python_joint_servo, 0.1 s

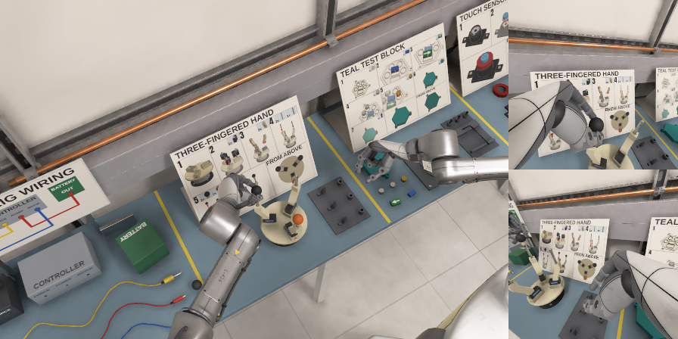R joints 16 58 -42 125 32 -41 80, 556 -182 196, 1 64 -77, 100 -1 0, 10, tips 15 32 134, 16 69 136, 7 47 80, -11 43 71. L joints 56 60 -73 108 51 -26 82, 676 116 257, -9 -64 -76, -99 13 0, 13, tips 15 -29 134, 16 -70 136, 7 -47 76, -11 -44 67. Torso joints 874. Camera 131 446 1407, 44 -27 -85, -59 -81 -5
right.servo_j([0.287, 1.014, -0.734, 2.184, 0.561, -0.708, 1.391])
right.gripper.move(0.010)
right.move_thumb(0.015, 0.032, 0.134)
right.move_index(0.016, 0.069, 0.136)
right.move_middle(0.007, 0.047, 0.080)
right.move_ring(-0.011, 0.043, 0.071)
left.servo_j([0.981, 1.045, -1.271, 1.884, 0.886, -0.449, 1.438])
left.gripper.move(0.013)
left.move_thumb(0.015, -0.029, 0.134)
left.move_index(0.016, -0.070, 0.136)
left.move_middle(0.007, -0.047, 0.076)
left.move_ring(-0.011, -0.044, 0.067)
torso.move(0.874)

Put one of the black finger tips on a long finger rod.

left.servo_j([0.976, 1.041, -1.271, 1.879, 0.882, -0.447, 1.436])
left.gripper.move(0.000)
left.move_thumb(0.014, -0.033, 0.134)
left.move_index(0.016, -0.067, 0.135)
left.move_middle(0.007, -0.047, 0.077)
